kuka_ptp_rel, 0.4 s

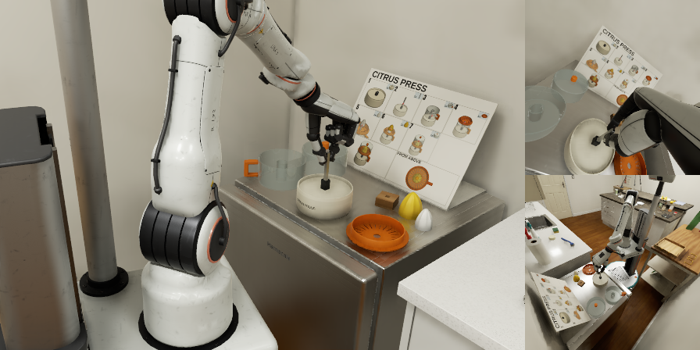R joints -45 7 116 -57 35 62, 522 364 149, 7 1 -100, 98 18 7, 0, tips 21 54 176, 23 80 178, 9 64 90, -14 60 80, -31 59 72. Torso joints 505. Base. Camera -122 -727 706, 35 83 -44, 92 -38 2

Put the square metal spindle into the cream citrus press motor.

GRIP(13.5)
SET_thumb({thumb_x -0.3, thumb_y -14.7, thumb_z 0.1})
SET_index({index_x -2.2, index_y 14.4, index_z 0.1})
SET_middle({middle_x 0.1, middle_y -2.9, middle_z 6.3})
SET_ring({ring_x 0.6, ring_y -3.7, ring_z 4.6})
SET_little({little_x -0.6, little_y -0.8, little_z 4.8})
